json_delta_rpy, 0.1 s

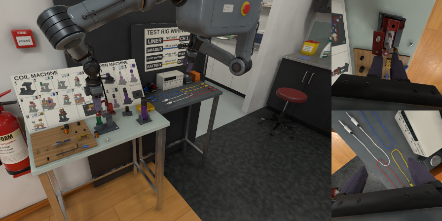R 391 -218 1098, 19 8 -98, 91 -40 14, 94. L 273 447 1025, 0 0 -100, -100 0 0, 21. Base. Camera -601 650 1523, 70 -50 -51, -56 -83 5

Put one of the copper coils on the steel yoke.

{"left": {"position": {"x": 0.0, "y": -0.1, "z": 5.8}}}
